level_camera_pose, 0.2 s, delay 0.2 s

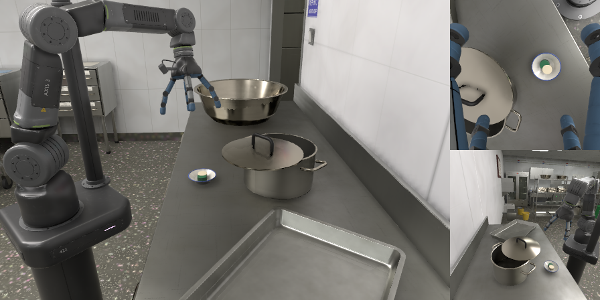R -110 269 972, 11 96 -26, -15 27 95, 150, tips 0 -86 147, 86 0 147, 0 86 147, -86 0 147. Camera 557, 0 39 92, 100 1 0
R473567493511596474485527595150t500500500i500500500m500500500r500500500

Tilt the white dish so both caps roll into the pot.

R471574500504599485471515594150
